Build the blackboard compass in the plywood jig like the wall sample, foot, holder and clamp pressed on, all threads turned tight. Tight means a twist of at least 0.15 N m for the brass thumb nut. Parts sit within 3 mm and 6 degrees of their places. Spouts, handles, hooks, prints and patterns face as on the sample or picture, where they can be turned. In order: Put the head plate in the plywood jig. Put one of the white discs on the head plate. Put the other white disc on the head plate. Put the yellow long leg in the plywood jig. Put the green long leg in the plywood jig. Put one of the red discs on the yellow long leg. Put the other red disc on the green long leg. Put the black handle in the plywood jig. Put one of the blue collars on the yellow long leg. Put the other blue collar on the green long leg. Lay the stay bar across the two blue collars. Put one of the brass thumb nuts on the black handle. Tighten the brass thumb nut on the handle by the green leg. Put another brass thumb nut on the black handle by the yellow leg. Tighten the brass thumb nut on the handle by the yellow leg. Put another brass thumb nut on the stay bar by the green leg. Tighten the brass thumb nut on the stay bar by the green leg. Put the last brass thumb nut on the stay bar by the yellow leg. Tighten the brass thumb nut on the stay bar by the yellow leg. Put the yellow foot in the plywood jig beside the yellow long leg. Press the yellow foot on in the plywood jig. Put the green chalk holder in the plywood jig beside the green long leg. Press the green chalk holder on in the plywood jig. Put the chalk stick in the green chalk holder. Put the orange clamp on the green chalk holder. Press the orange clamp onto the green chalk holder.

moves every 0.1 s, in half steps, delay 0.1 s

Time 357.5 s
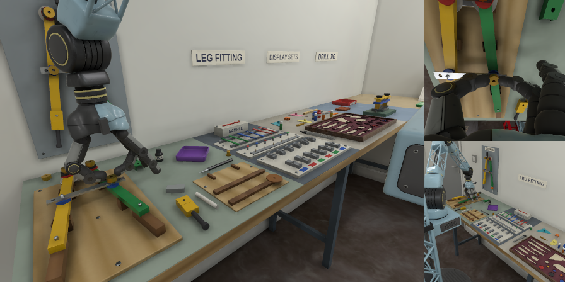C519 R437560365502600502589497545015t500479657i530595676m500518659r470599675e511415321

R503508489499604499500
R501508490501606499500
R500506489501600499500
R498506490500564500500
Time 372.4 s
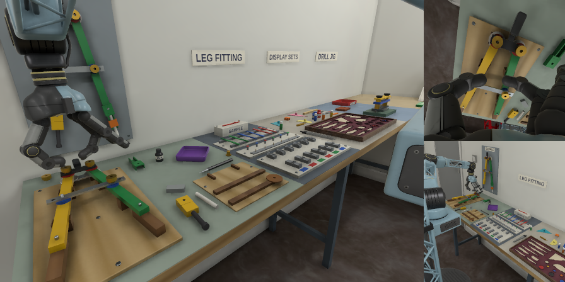C519 R413550369502600499545500589030t500473658i530625657m500525660r470622659e493459291

R484498502500408497500e496492521
R484500502499408496500e497494520
R484498502501408496500e496494518
R486498503501408496500e499492516
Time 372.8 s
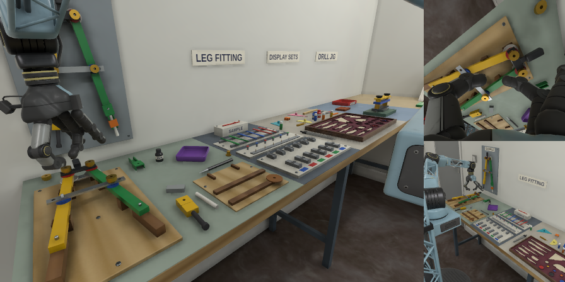C519 R410550370505600501480500598030t500473658i530625657m500525660r470622659e492458295

R484498499501406496500e500492511
R484498502504406496500e500492508
R482500504506408497500e501492504
R479500507506408497500e501494504
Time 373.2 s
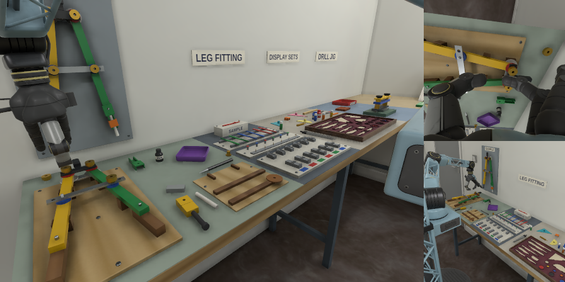C519 R407550370506600505429500571030t500473658i530625657m500525660r470622659e492456297

R476500510507408498500e500492506
R471502516510408498500e500492508
R462504522513408498500e500494511
R447506535517410503500e495502520
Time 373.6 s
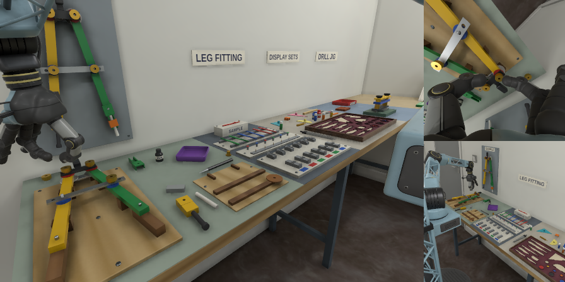C519 R402550373502599513401500512030t500473658i530625657m500525660r470622659e492455299

R433510546520412505500e492510528
R426516553521420510500e489514537
R426522556519428512500e488514544
R440530547514448511500
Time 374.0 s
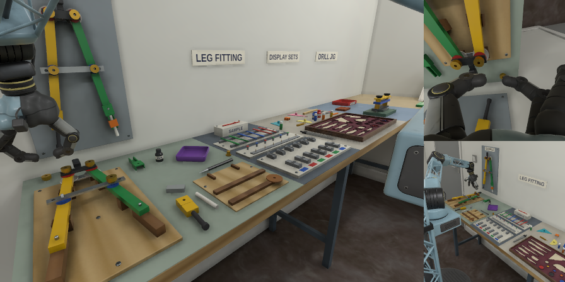C519 R389552381488597522412501452030t500473658i530625657m500525660r470622659e491457305

R459538536509468508500
R478536520503484506500
R489526511
R496514504
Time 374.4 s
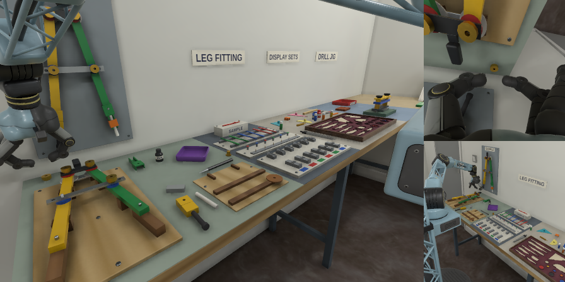C519 R378560389477594524429501429030t500473658i530625657m500525660r470622659e488462314

hold
hold
hold
hold
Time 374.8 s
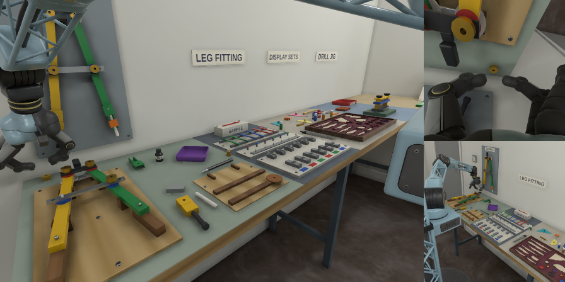C519 R378561389476594524429500430030t500473658i530625657m500525660r470622659e488462314

hold
R500504503
R497512506
R496524510501502501500
R493532513
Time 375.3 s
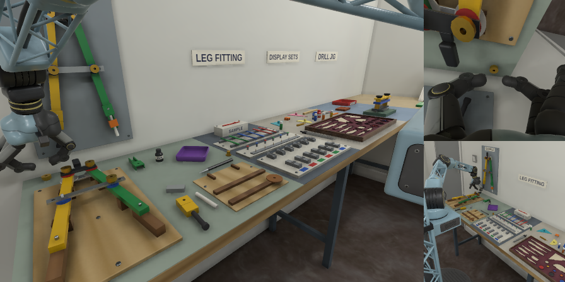C519 R378562390476594524429500430030t500473658i530625657m500525660r470622659e488463314

R492534511
R492534511
R494526509
R494516506
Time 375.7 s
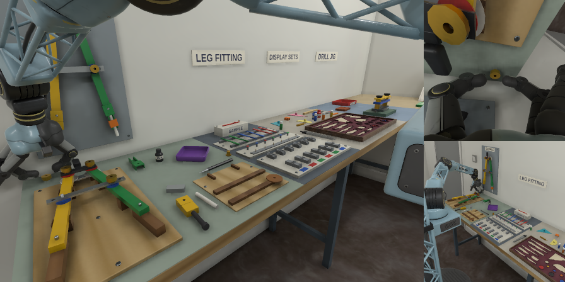C519 R376569392476594525428500430030t500473658i530625657m500525660r470622659e486469317

hold
hold
R500498500
hold
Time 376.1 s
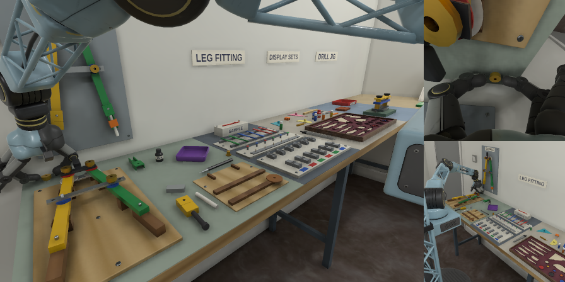C519 R376572393476594525428500430030t500473658i530625657m500525660r470622659e486471319

Rt500502500m500499500r500502498
Rt500505500m500495500
hold
Rt500504500m500495500
Rt500503500m500495500
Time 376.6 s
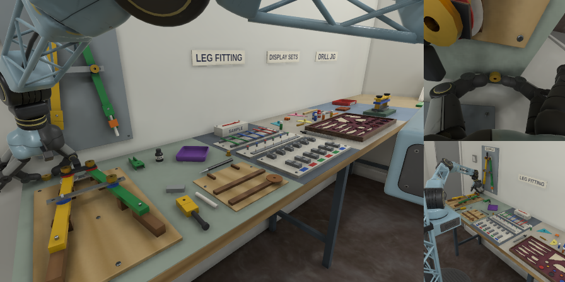C519 R376571393476594525428500430023t500476658i530625657m500522660r470622660e486470319

Rt500503500m500495500
Rt500499500m500499500
Rt500500498i500498502m500497498r500502498
Rt500502498i500494505m500496497r500499501
R500492500i500493506r500497502
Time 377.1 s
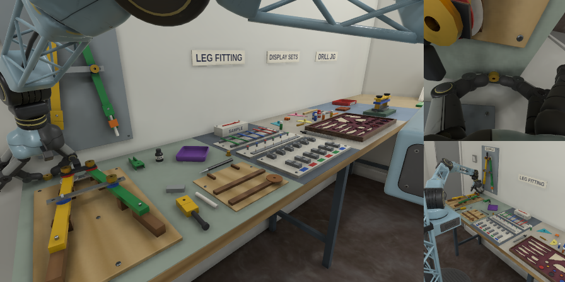C519 R376571393476594525428500430018t500477658i530624658m500518660r470621661e486470319

R501482499t500503499i500492506m500496499r500497503e500498492
R504464496i500492506r500497502e507480484
R510448490500498500500t500504499i500492506m500495499r500493505e510462481
R514426486500488500500t500505498i500492505m500494497r500492506
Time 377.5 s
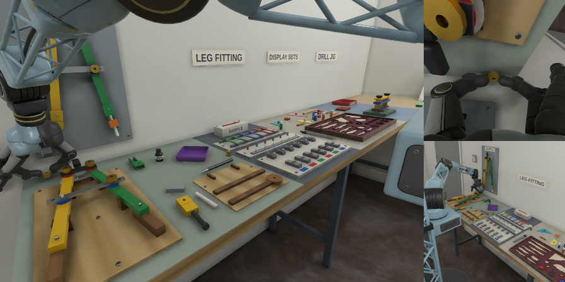C519 R376568393476594525428500430017t500478658i530615665m500518659r470617663e486469317

R521416479500474500500i500492505m500493497r500492505
R532422470500458500500t500505498i500492505m500492497r500492505
R545440463501446499500i500492505r500493504e539390491
R552460455501438499500i500492504r500492504e544394501
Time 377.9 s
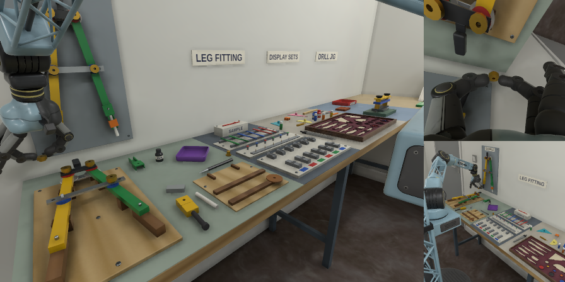C519 R380553388472594520441500419016t500478658i530605671m500518660r470607670e491452314

R552476450499436499500e544404515
R553486448499434499500i500496502m500492496r500494503e541414529
R554492450499432499500i500497501r500494503e540424539
R557496447499430499500
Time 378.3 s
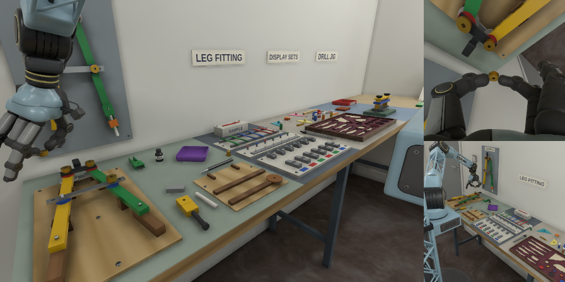C519 R392547377465594504489501401016t500478658i530597675m500517660r470598675e502427318

R559498445499428499500
R559500443499426499500
R559500443499426499500e535458559
R554500447500432497500e534464575
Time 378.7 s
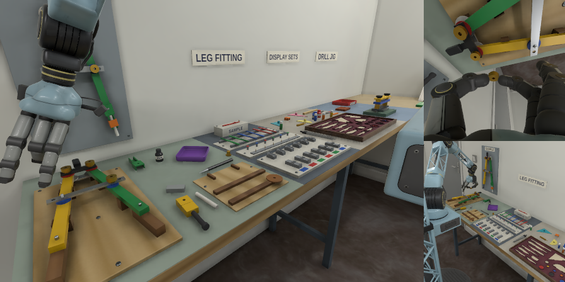C519 R402547366467594489533501406016t500478658i530595676m500517660r470595676e509418325

R543500461499448499500e532472587
R529498473499462499500e530480593
R525500477497468497500e525490592
R522500477499468499500e524498587
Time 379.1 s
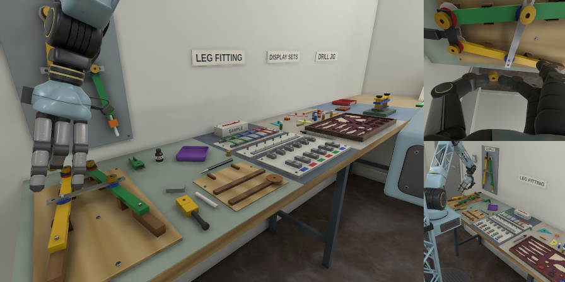C519 R412547356474594478567501426016t500478658i530595676m500517660r470595676e516411341

R527508476499466499500e521506587
R527512476499466499500e517514583
R517516483497476500500e509514559
R508516491e500514531
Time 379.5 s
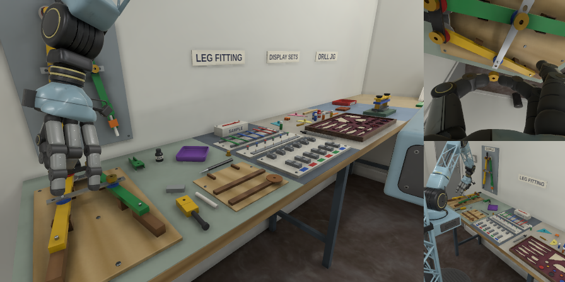C519 R417548351481594473583500444016t500478658i530595676m500517660r470595676e520411358

Re499508513
hold
hold
hold
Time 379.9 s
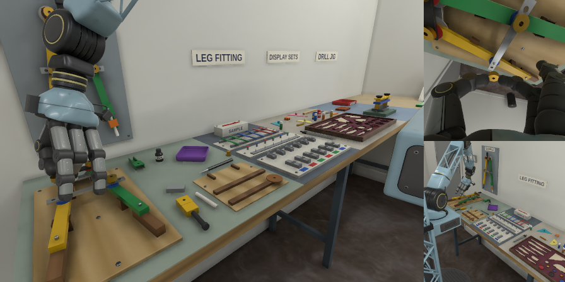C519 R418550350482594471585500447016t500478658i530595676m500517660r470595676e520413362

hold
R500508500
R501516499497500500500
R501524499e495520528
R500528500497500500500e496526541
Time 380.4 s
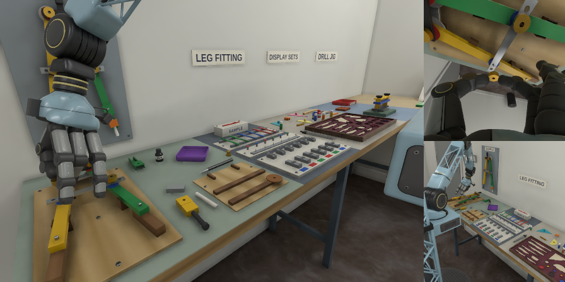C519 R418553350482594470585499447016t500478658i530595676m500517660r470595676e520414363

R500526500497500500500e496524535
R500520500e496518524
R500512500e499512518
R501510501e499510516
